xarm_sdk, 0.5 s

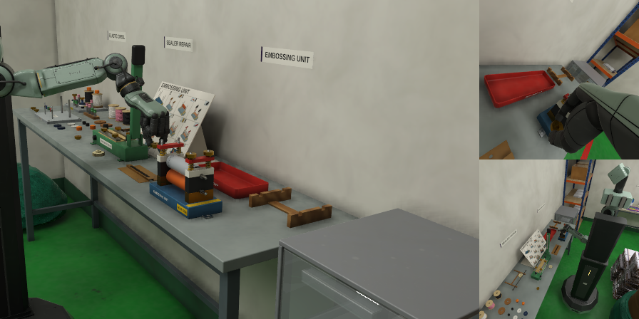R 291 469 151, 1 5 -100, 90 44 3, 12, tips 19 33 149, 21 75 150, 8 54 76, -13 51 68. Base. Camera 1737 -220 534, -79 55 -26, 57 82 3
arm.set_servo_cartesian([291.1, 468.9, 150.9, 178.3, -2.5, 116.1])
arm.set_gripper_position(89)
arm.move_thumb(19.5, 33.2, 148.8)
arm.move_index(21.1, 74.7, 150.4)
arm.move_middle(8.2, 53.9, 75.8)
arm.move_ring(-13.4, 51.3, 67.5)
base.move(0.0, 0.0, 0.0)

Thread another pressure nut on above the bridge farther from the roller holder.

arm.set_servo_cartesian([350.7, 508.5, 217.5, 178.3, -1.6, 120.2])
arm.set_gripper_position(0)
arm.move_thumb(20.5, 46.8, 145.7)
arm.move_index(22.9, 61.9, 146.9)
arm.move_middle(8.2, 53.7, 76.1)
arm.move_ring(-13.4, 51.3, 67.4)
